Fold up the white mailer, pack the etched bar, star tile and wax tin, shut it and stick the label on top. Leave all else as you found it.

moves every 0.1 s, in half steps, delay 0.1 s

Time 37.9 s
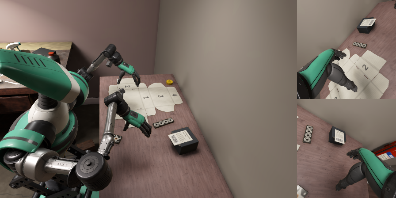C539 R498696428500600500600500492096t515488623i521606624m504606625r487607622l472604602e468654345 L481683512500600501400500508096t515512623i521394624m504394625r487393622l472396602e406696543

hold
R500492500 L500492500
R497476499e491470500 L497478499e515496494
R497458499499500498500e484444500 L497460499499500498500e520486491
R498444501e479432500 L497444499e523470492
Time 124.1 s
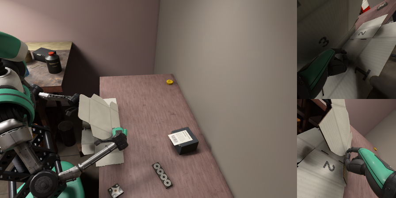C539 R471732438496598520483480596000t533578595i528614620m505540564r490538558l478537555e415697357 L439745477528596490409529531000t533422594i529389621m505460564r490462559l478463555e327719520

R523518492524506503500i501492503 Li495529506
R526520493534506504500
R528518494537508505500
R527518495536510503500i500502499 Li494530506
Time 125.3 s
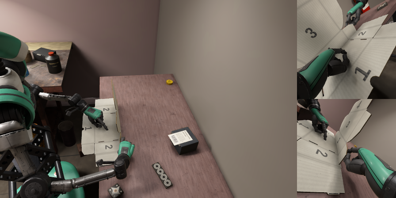C539 R483735427503587549507451587000t532577595i529610622m505540564r490538558l478537555e405703356 L439745477528596490409529531000t533422594i529389621m505460564r490462559l478463555e327719520

R508488473472516504500 L497534511
R507484480469518505500t501500499
R506484485471516505500t500501499
R504488491477512503500t500501499 L496534509
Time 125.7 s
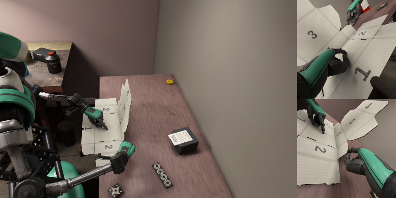C539 R484733420506595530519470593000t533577595i529610622m505540564r490538558l478537555e405696348 L439745477528596490409529531000t533422594i529390621m505460564r490462559l478463555e327719520

R503496496486506503500
hold
R503500501i500500499
hold
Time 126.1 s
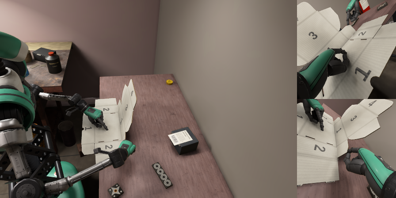C539 R484732419505598521523478595000t533578594i529610622m505540564r490538558l478537555e406692345 L439745477528596490409529531000t533422594i529390621m505460564r490462559l478463555e327719520

hold
Ri500499500
R504502503496502500500 Li495531505
R501502502492504502500i500499501
R492500502487506505500i500499501 L497532511
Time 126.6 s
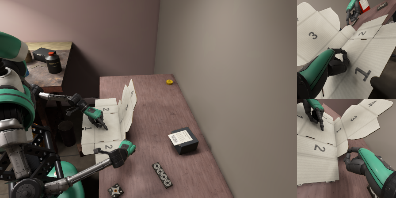C539 R484732419505598520524479595000t533578594i528609621m505540564r490538558l478537555e406691345 L439745477528596490409529531000t533422594i529390621m505460564r490462559l478463555e327719520

R476498502483510507500
R457494505482516505500i501500500 L494530510
R440490512485520506500i501501500 L494528510i494530505
R432488521489522506500i501502500
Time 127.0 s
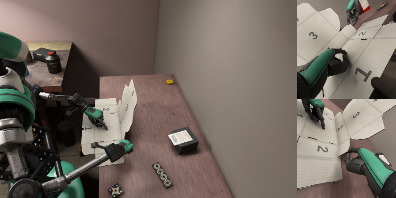C539 R479731418503599510532490594000t533578594i528608622m505540564r490538558l478537555e405687341 L439745477527596490409529531000t533422594i529391622m505460564r490462559l478463555e327719520

R434490533491522505500 L494526510i494529505
R441492546491522505500i501501500 L494526510
R451496556493522504500i502501499
R465500565497522504500i502502499 L496524509
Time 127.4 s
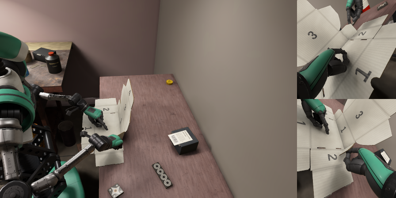C539 R466729424501600502546498589000t533578594i528611622m505540564r490538558l478537555e401684337 L439744477526596490409528531000t533422594i528391622m505460564r490462559l478463555e327719520

R476506570499522503500i502501499 Li495528505
R492510570501522502500i501500500 L496522509
R505514568501522502500 L496522509i496526504
R517518561500520500500 L496522509i496525504
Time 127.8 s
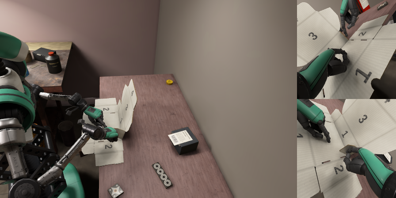C539 R460730437501600500560499580000t533578594i530610621m505540564r490538558l478537555e406689343 L439744477526596491409528531000t533422594i528393622m505460564r490462559l478463555e328719520

R523520551500518500500 L496520509i496524504
R520516537500514500500i500501500 L495518507i496523504
R513512520500508500500 L495518507
R501504502500500500500i499501499 L497516506i497521504
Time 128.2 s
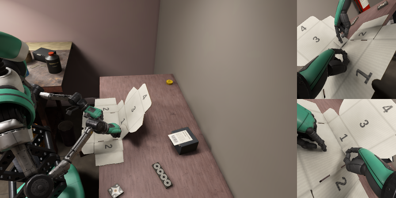C539 R464733447500600500570499571000t533578594i530610622m505540564r490538558l478537555e409699355 L439744478525596491409527531000t533422594i528394623m505460564r490462559l478463555e328719521

R491494484500492500500i499502499 L497514506
R484488466500484500500i499501499 L497514506
R483486448500478500500i499500500 L496512505
R492486434500474500500i499499500 L496510505i498516503
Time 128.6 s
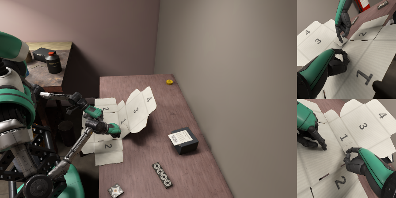C539 R463733444501600500567499574000t533578594i529611621m505540564r490538558l478537555e408697351 L439743478525597491408526530000t533422594i527396624m505460564r490462559l478463555e328719521

R505488425500470500500 L496508505i498514502
R513492427500472500500i500499500e483430448 L497502504i499512502
R511494437500474500500 L497490504i499511502
R498490454500478500500 L497476511i499508501
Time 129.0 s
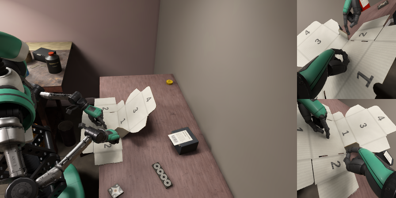C539 R462730430501600501551499586000t533578594i528610621m505540564r490538558l478537555e405681338 L439742478524597492408525530000t533422594i527400624m505460564r490462559l478463555e329719521

R478482471502482499500 L497466524502504504500i500505500
R459480483502486499500 L498466547502508504500i501492498
R452478492501488497500 L497470574502514504500i502484497
R456482510502486499500 L496478598502516504500i502486497
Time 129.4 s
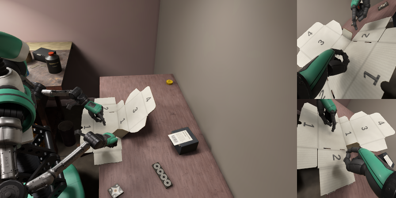C539 R459727424501600503539497592000t533578594i528610621m505540564r490538558l478537555e398680334 L438737483521597493408522533000t533422594i526406625m505460564r490462559l478463555e330717525

R465488532502484499500 L498480610502518504500i502491498
R476496556504480500500 L499482612503518505500i501496499
R485500574504478500500 L500482614503520505500
R490504578504478500500e577480529 L504484609503518505500
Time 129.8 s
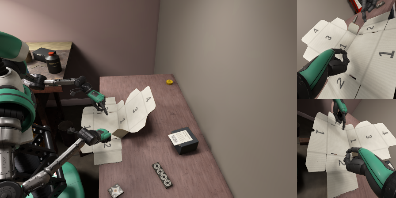C539 R451725429502600505528495596000t533578594i528610621m505540564r490538558l478537555e399679334 L437732504518598492412519544000t533422594i529390622m505460564r490462559l478463555e329708539

R494506576502480499500e560522543 L511484603505516504500
R495510575503480501500 L519488599508514507500
R504516575500480500500 L529488600511512508500
R511526571500480500500 L541492596514510509500
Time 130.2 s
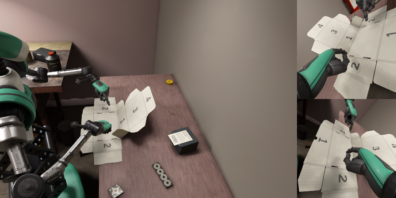C539 R450726444501600506514494599000t533578594i528610621m505540564r490538558l478537555e411682342 L439728526513599493418515555000t533422594i529390622m505460564r490462559l478463555e332700547

R518532567497482499500 L548498585517510507500
R520536558496484500500 L552506567516508505500
R516536542496490500500 L554514546517506502500
R509532525497494499500 L549516528516504500500
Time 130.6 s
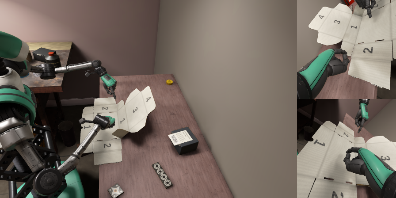C539 R453732457500600504501496600000t533578594i528610621m505540564r490538558l478537555e418695358 L448728543508600502422505562000t533422594i529390622m505460564r490462559l478463555e345694548

R503524510 L534512513512504501500
R501514502 L519506506506502499500
hold
L502502499
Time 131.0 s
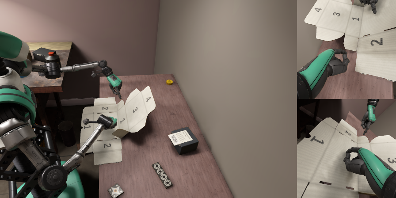C539 R454738461500600502498498600000t533578594i528610621m505540564r490538558l478537555e419697362 L455730548507599509423500564000t533422594i529390622m505460564r490462559l478463555e354691546

hold
hold
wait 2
R497498499
hold
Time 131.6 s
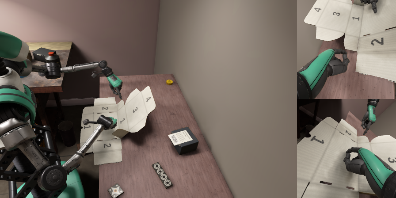C539 R454738461500600502498498600000t533578594i528610621m505540564r490538558l478537555e419698362 L456731548508599509423500564000t533422594i529390622m505460564r490462559l478463555e354691545

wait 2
R500500500
R500506500
R500512500
R498516501
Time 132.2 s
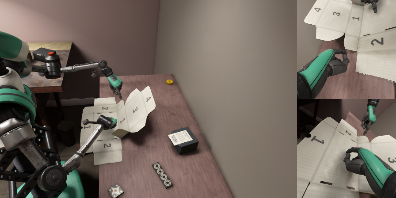C539 R454738460500600502498498600000t533578594i528610621m505540564r490538558l478537555e419698362 L455731548508599509423500564000t533422594i529390622m505460564r490462559l478463555e354691545

R500514500
R499516498i500499501
R499518498i500498501
R497518499i500498501
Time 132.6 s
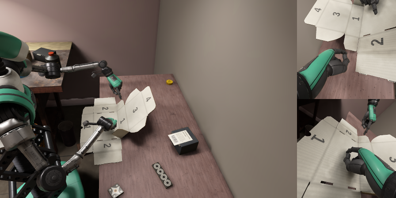C539 R454740461500600504498496600000t533578594i529611621m505540564r490538558l478537555e418698362 L455730548508599509423500564000t533422594i529390622m505460564r490462559l478463555e354691545

R498520501
Ri500497502
R497520499
R497520499i499496502
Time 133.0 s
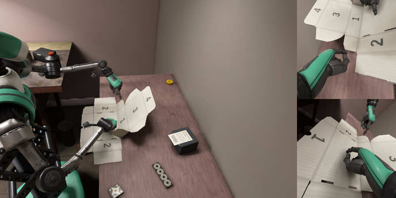C539 R454740461500600506498494600000t533578594i529613620m505540564r490538558l478537555e417698362 L455730547508599509423500564000t533422594i529390622m505460564r490462559l478463555e354691545

R497520499i499494503
hold
Ri499492503
Ri499491503
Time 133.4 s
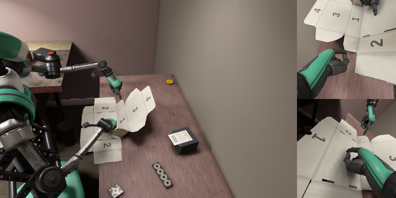C539 R454741461500600507498493600000t533578594i529614620m505540564r490538558l478537555e417698362 L455730548508599509423500564000t533422594i529390622m505460564r490462559l478463555e354691545

Ri499490503
R499520498i499490504 L506502503
R499522498 L515506508
Ri499489504 L530512509
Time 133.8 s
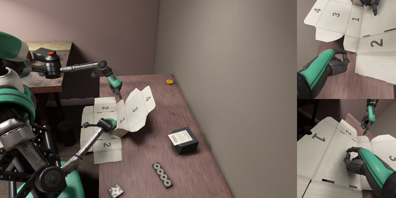C539 R454741461500600507498493600000t533578594i529614619m505540564r490538558l478537555e417699362 L455731548508599509423500564000t533422594i529390622m505460564r490462559l478463555e354691545

R498524496i499488504 L542518507500502500500
Ri499487505 L546520496
L534516479
Ri498486505 L516510466
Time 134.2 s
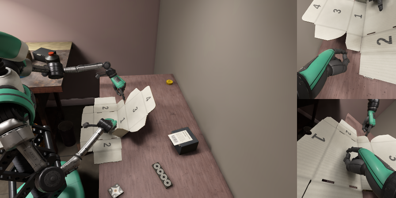C539 R454741461500600508498492600000t533578594i530614620m505540564r490538558l478537555e417699362 L462734548508599509424500565000t533422594i529390622m505460564r490462559l478463555e362688541

L493500465
Ri498485505 L474490473
Ri498484505 L455482484
Ri498484505 L444478485497496504500
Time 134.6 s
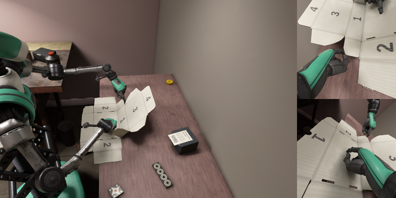C539 R454741461500600508498492600000t533578594i529613620m505540564r490538558l478537555e417699362 L462734542508599509424500565000t533422594i528390622m505460564r490462559l478463555e360691541

R497526495i498483505 L437482480494492506500
R499526494 L440486469490490507500i502501500
R499526494i498483505 L446488459489488508500i502500499
Ri498482505 L454490448489486508500
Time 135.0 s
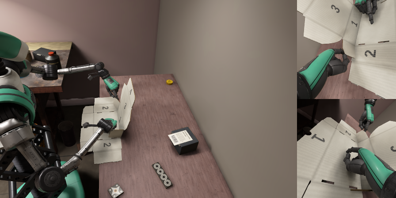C539 R454741462500600508498492600000t533578594i529612620m505540564r490538558l478537555e417699362 L450729538506600507420500561000t533422594i528390622m505460564r490462559l478463555e348695546

Ri497482505 L463494440490486507500
Ri497481505 L476500435494486506500
L492504431495486503500
Ri497481505 L508508430496484502500i501500500
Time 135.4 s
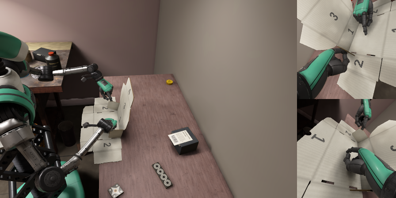C539 R454741462500600508498492600000t533578594i529612620m505540564r490538558l478537555e417699362 L441728526501600501414500552000t533422594i529390621m505460564r490462559l478463555e341698546

Ri498480505 L522514436498484501500
L533518443500486500500
L541522455500486500500
Ri497479506 L544520467500488500500
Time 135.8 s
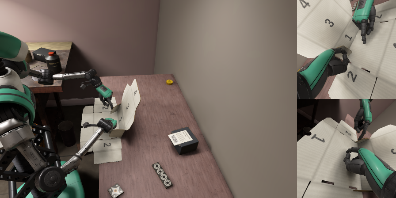C539 R454741462500600509498491600000t533578594i529612621m505540564r490538558l478537555e417699362 L445731513500600500409500542000t533422594i529391621m505460564r490462559l478463555e344702541

L535518481500490500500i499500500
L519512492
L500502504500502500500
Ri497478505 L484494518500510500500
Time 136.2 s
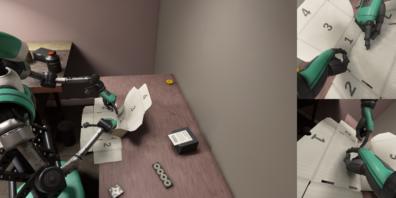C539 R454740462500600509498491600000t533578594i529611621m505540564r490538558l478537555e417699362 L451734508500600500407500535000t533422594i529391621m505460564r490462559l478463555e349703536

L470488532500520500500
L463486545500526500500i500500501
Ri497478505 L468488563501530502500
Ri497478505 L476490572501530502500i500499500
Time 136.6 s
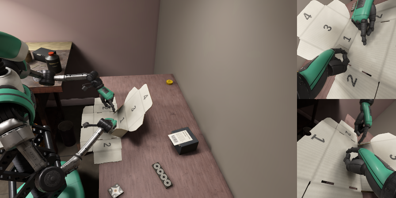C539 R454740462500600509498491600000t533578594i529611621m505540564r490538558l478537555e417699362 L445732513501600500411501546000t533422594i529391621m505460564r490462559l478463555e345701541

L480492572500528500500
Ri497477505 L469494560500522500500
L444492539497512499500
L418494513494504494500
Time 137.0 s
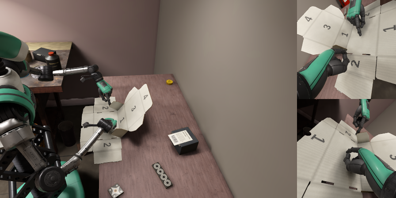C539 R454740462500600509498491600000t533578594i529611621m505540564r490538558l478537555e417699362 L439729527501600500422501563000t533422594i529390622m505460564r490462559l478463555e341697547

L405502488490496485500
L401514469484490479500
Ri497477506 L402522458479486475500
L418522458480488476500
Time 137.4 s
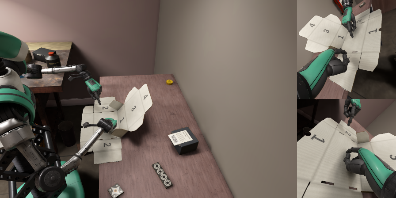C539 R454740462500600509498491600000t533578594i529610621m505540564r490538558l478537555e417699362 L421730526511599494422512561000t533422594i529390621m505460564r490462559l478463555e317698550

L454514475488494486500
hold
Ri498477505
L504502500498500501500
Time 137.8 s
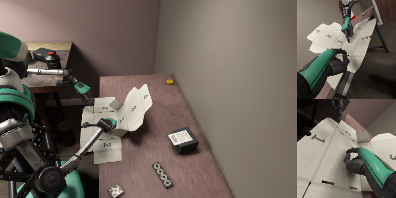C539 R454740462500600509498491600000t533578594i528611621m505540564r490538558l478537555e417699362 L410732520523596487421526556000t533422594i529390621m505460564r490462559l478463555e299695548

hold
Ri497477505
L493504495498498496500
L462514480491494487500e439468497
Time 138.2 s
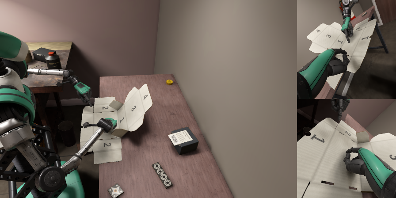C539 R454740462500600509498491600000t533578594i529610621m505540564r490538558l478537555e417699362 L411732520523596486421527556000t533422594i529390621m505460564r490462559l478463555e299695548

L433522464483490477500
L421528454479488473500
L424532452479486470500
L446550454482486471500
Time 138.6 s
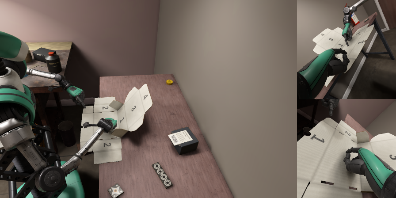C539 R454740462500600509498491600000t533578594i529610621m505540564r490538558l478537555e417699362 L400736513537591478423543548000t533422594i529390621m505460564r490462559l478463555e284688545

Ri497477504 L470572457483486473500
L498584458484490475500
L518586463487492475500
L539564475492496481500
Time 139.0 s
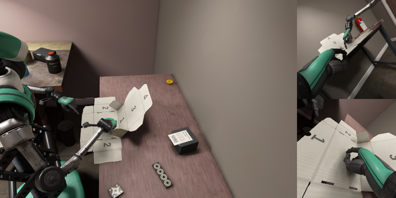C539 R454740462500600509498491600000t533578594i529610621m505540564r490538558l478537555e417699362 L392748503556578472430563535000t533422594i529390621m505460564r490462559l478463555e272701517

Ri497476505 L549534489496498488500
L547496502499500498500
Ri497475505 L538468507502500504500
L527444508507502512500e501474586
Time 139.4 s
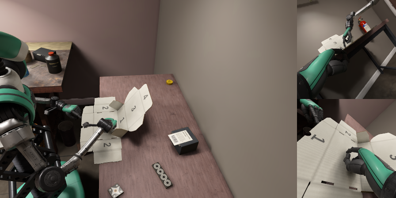C539 R454740462500600509498491600000t533578594i529610621m505540564r490538558l478537555e417699362 L401756500564571469436571531000t533422594i529390622m505460564r490462559l478463555e281711506

L523432508510506522500e504450630
L523426508513510529500i499497499e525428664
Ri498475505 L528428510514512531500
Ri498475505 L536436512517514532500
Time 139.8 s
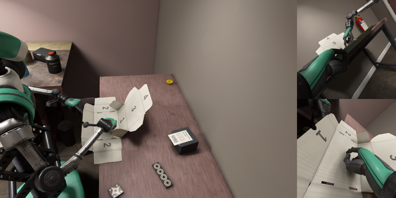C539 R454740462500600509498491600000t533578594i528609621m505540564r490538558l478537555e417699362 L405744502552581473429559538000t533422594i529394623m505460564r490462559l478463555e283703529

Ri498475505 L544444515518514533500i499496498
L552456515520512532500i499495498
Ri498475505 L558466514519508531500i499494497
L555476513517504527500i499492497
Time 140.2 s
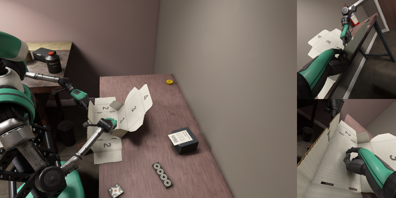C539 R454740462500600509499491600000t533578594i528609621m505540564r490538558l478537555e417699362 L412734505531593481422536552000t533422594i529396623m505460564r490462559l478463555e298698545

Ri499476505 L543486508511500521500i499491496
L516490500504492512500i498489496
Ri499477505 L488490491497482506500i498488496
L468484483493472504500
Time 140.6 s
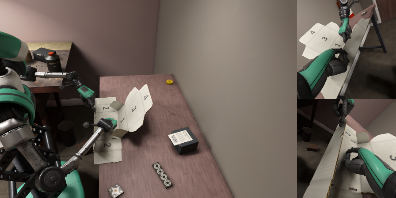C539 R454740462500600509499491600000t533578594i529608622m505540564r490538558l478537555e417699362 L418730508516598490418519555000t533422594i530393622m505460564r490462559l478463555e312700547

R497528490i498478505 L464478479490464503500i498494497
L472468479488460499500i498496498
Ri499478505 L487462480487460498500i498497499
Ri499479505 L508464485487462493500i499501501
